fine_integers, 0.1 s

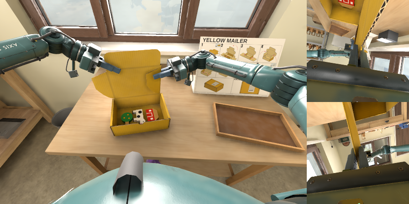R 561 -85 947, -3 97 -25, -100 -3 1, 7. L 560 70 990, 2 -82 -57, 100 3 0, 3. Base. Head -8 46. Camera 109 -11 1256, 69 -10 -72, -14 -99 0
56125,-8513,94719,-14196,13815,11032,749,55969,6957,99028,16154,16601,-8487,262,0,0,0,-1397,8045

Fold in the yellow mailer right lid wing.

56200,-8426,94642,-14160,13864,11002,0,55846,6812,99019,16232,16527,-8553,29,-3,0,0,-1395,8041
